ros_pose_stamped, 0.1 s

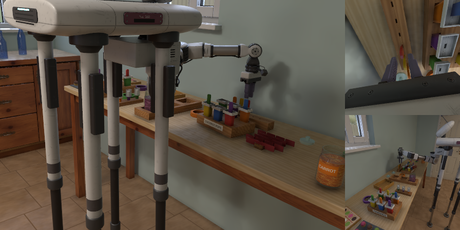R 783 -40 1002, 0 1 -100, -100 0 0, 26. Base. Camera -589 -966 1407, 65 70 -31, 74 -67 4
pose: {position: {x: 0.7831, y: -0.0396, z: 1.0021}, orientation: {x: -0.708, y: 0.706, z: 0.004, w: 0.003}}
gripper: {position: 0.0263}
base: {forward: 0.0000, left: 0.0000, turn_left: 0.000}

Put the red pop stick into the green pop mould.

pose: {position: {x: 0.7830, y: -0.0397, z: 0.9975}, orientation: {x: -0.708, y: 0.706, z: 0.004, w: 0.004}}
base: {forward: -0.0001, left: 0.0002, turn_left: 0.000}
